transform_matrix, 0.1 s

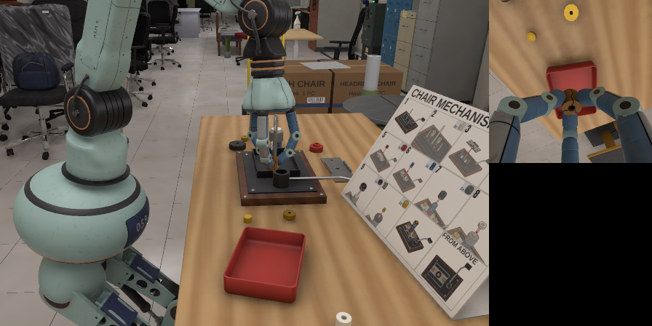R 399 -196 1013, 8 -15 -99, 74 -66 16, 16, tips 0 -15 146, 14 8 146, -14 7 146. Base. Camera 454 -907 1304, -14 91 -39, 99 15 0
matrix: 0.672 0.736 0.081 0.399 0.739 -0.658 -0.148 -0.196 -0.056 0.159 -0.986 1.013; gripper: 0.016; thumb: 0.000 -0.015 0.146; index: 0.014 0.008 0.146; middle: -0.014 0.007 0.146
base: 0.000 0.000 0.000

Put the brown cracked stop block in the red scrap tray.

matrix: 0.673 0.735 0.084 0.405 0.737 -0.656 -0.159 -0.250 -0.062 0.169 -0.984 0.984; gripper: 0.001; thumb: 0.000 -0.004 0.140; index: 0.001 0.002 0.139; middle: 0.001 -0.001 0.138
